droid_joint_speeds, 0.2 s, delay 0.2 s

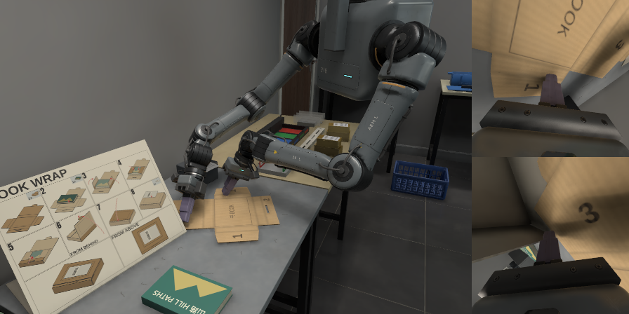R joints 40 11 -51 64 -38 -24 -40, 615 51 833, 40 57 -71, -59 -44 -68, 0. L joints 25 7 -65 90 -16 -75 -7, 440 -99 817, 45 -14 -88, 89 4 45, 0. Torso joints 467. Base. Camera 717 930 1392, -27 -88 -38, -95 30 -2

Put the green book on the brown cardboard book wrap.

[-0.09, 0.15, 0.03, 0.33, -0.09, -0.15, 0.12, 1.00, -0.02, -0.01, 0.09, 0.06, -0.06, -0.07, -0.03, 1.00, 0.000, 0.000, 0.000, 0.00]
